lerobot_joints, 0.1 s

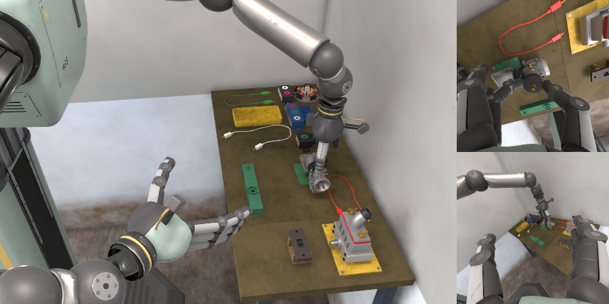R joints -39 40 48 131 -57 34 158, 384 -282 1081, 54 83 -14, 76 -55 -35, 126, tips 0 -75 145, 23 74 147, 0 74 147, -23 74 147. L joints 89 -5 -136 39 -56 33 -146, 677 79 836, 0 -1 -100, -36 -93 1, 28, tips 0 24 144, 23 -77 145, 0 -21 146, -23 -78 145. Torso joints 761. Camera 419 -775 1575, 1 77 -64, 100 -2 -1
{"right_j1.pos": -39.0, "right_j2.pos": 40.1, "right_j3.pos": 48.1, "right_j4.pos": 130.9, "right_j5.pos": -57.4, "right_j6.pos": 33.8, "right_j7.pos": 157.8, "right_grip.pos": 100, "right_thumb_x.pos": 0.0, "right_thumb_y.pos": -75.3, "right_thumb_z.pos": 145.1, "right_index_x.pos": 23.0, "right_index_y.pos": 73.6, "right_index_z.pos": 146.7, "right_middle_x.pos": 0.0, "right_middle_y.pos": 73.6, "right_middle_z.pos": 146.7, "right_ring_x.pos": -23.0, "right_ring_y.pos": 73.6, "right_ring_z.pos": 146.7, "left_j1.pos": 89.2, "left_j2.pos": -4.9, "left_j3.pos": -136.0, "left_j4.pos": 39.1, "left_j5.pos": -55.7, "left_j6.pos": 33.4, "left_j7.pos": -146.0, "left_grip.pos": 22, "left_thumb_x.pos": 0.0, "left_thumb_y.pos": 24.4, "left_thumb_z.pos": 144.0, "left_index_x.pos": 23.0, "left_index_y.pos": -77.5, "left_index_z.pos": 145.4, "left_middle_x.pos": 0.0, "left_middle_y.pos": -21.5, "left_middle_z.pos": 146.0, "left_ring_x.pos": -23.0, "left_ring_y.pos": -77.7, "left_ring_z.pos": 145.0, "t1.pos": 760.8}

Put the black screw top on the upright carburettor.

{"right_j1.pos": -38.9, "right_j2.pos": 40.2, "right_j3.pos": 48.1, "right_j4.pos": 130.9, "right_j5.pos": -57.4, "right_j6.pos": 33.7, "right_j7.pos": 157.9, "right_grip.pos": 100, "right_thumb_x.pos": 0.0, "right_thumb_y.pos": -75.3, "right_thumb_z.pos": 145.1, "right_index_x.pos": 23.0, "right_index_y.pos": 73.6, "right_index_z.pos": 146.7, "right_middle_x.pos": 0.0, "right_middle_y.pos": 73.6, "right_middle_z.pos": 146.8, "right_ring_x.pos": -23.0, "right_ring_y.pos": 73.6, "right_ring_z.pos": 146.7, "left_j1.pos": 88.8, "left_j2.pos": -4.8, "left_j3.pos": -136.3, "left_j4.pos": 39.1, "left_j5.pos": -55.4, "left_j6.pos": 33.5, "left_j7.pos": -146.4, "left_grip.pos": 10, "left_thumb_x.pos": 0.0, "left_thumb_y.pos": 10.1, "left_thumb_z.pos": 139.4, "left_index_x.pos": 23.0, "left_index_y.pos": -77.4, "left_index_z.pos": 145.5, "left_middle_x.pos": 0.0, "left_middle_y.pos": -0.2, "left_middle_z.pos": 138.9, "left_ring_x.pos": -23.0, "left_ring_y.pos": -77.4, "left_ring_z.pos": 145.1, "t1.pos": 760.5}
